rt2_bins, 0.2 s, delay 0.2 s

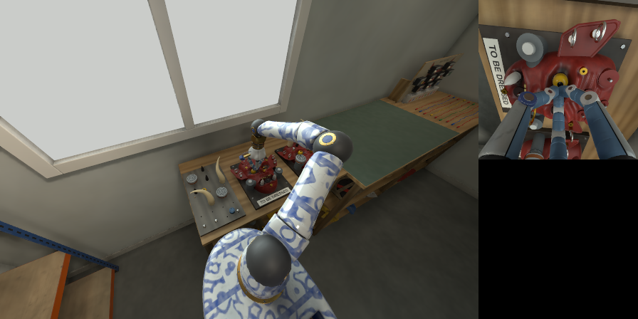R 465 -246 953, -4 1 -100, 88 -47 -4, 0, tips 0 -6 147, 6 4 147, -6 4 147. Base. Camera 10 112 1612, 60 -34 -72, -49 -87 0

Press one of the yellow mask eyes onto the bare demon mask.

0 128 128 125 128 128 128 255 128 128 128 128 128 128 128 128 128 128 128 128
